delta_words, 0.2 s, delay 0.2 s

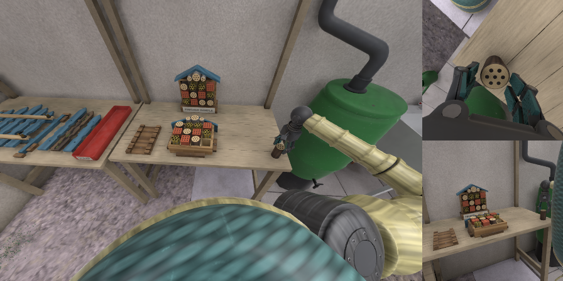R 415 648 509, 0 100 0, -38 0 92, 65. Head -26 49. Camera 737, 0 76 65, 100 0 0

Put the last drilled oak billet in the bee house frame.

R right 0 close 23 E500500
